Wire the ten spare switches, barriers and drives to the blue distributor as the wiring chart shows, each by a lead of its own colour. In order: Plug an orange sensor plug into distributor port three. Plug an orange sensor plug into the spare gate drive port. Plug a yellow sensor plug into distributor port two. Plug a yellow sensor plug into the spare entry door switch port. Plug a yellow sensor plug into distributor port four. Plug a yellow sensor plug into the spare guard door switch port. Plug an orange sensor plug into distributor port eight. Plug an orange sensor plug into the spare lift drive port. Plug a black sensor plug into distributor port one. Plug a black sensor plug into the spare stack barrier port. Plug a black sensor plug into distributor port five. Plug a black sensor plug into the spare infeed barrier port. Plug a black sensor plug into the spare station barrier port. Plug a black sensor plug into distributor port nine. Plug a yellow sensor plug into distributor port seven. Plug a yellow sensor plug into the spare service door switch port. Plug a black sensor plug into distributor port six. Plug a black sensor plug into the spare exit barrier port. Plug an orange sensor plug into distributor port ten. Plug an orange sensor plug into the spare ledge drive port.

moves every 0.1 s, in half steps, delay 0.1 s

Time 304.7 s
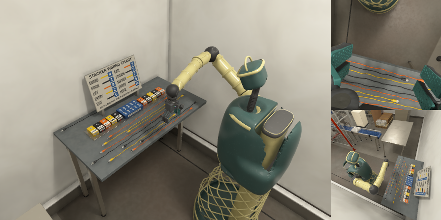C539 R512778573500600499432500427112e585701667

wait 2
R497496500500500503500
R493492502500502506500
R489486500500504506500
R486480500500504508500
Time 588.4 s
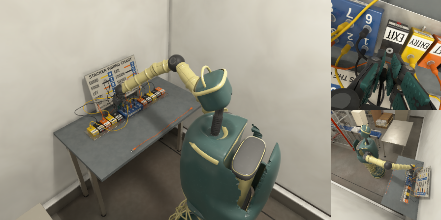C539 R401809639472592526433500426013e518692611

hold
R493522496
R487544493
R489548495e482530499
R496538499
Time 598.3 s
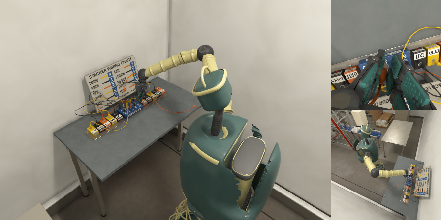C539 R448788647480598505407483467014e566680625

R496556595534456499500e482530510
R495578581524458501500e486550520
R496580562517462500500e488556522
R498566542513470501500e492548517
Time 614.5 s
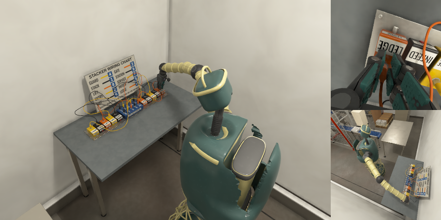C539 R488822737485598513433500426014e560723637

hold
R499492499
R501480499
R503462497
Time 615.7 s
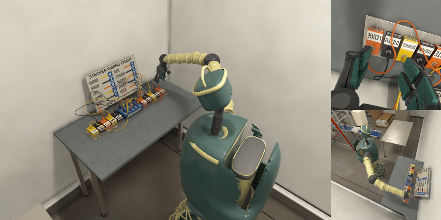C539 R486791720480597517430498429060e584698634

R476432395502508513500e560444477
R477434396500506511500e553450476
R477432396500506511500e553462479
R477432396503508511500e553468479
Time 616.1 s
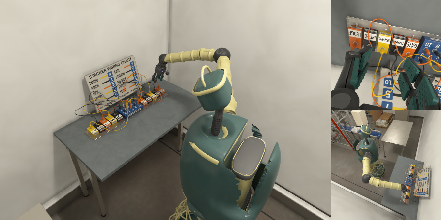C539 R481776697472594520427493432060e597685629

R477432396503508511500e545464476
R476432395502506513500e533460474
R476432395502506513500e526456472
R477434396502506510500e520456473
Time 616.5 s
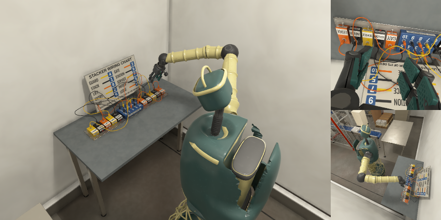C539 R477761675465590525424488436060e607677624

R480438407502506510500e515458473
R482448420502506510500e509464476
R486462440502504507500e505474483
R490476461500502503500
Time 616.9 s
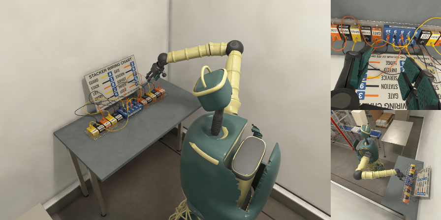C539 R473747654459586529422483440060e611668618

R494488480
R497494492499500501500
hold
hold
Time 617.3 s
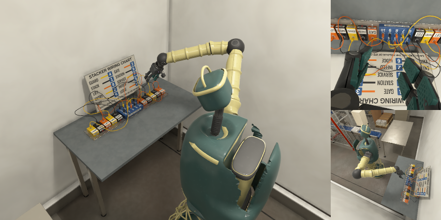C539 R472744649458586530422482441060e612665616

R500500500
hold
hold
R500500500
hold
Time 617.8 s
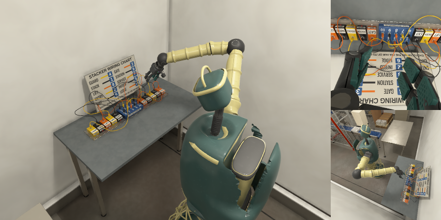C539 R472744649457586530422482441060e612665616

R500500500
hold
hold
hold
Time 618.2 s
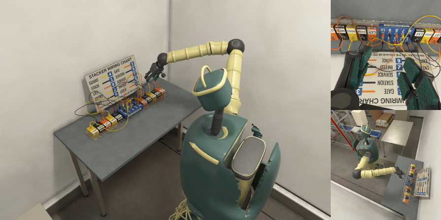C539 R472744649457586530422482441060e612665616

hold
hold
hold
hold
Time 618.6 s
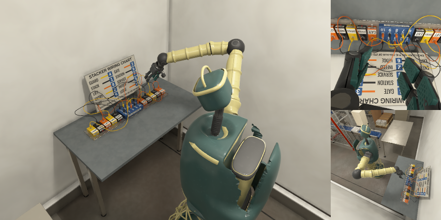C539 R472744649457586530422482441060e612665616

done
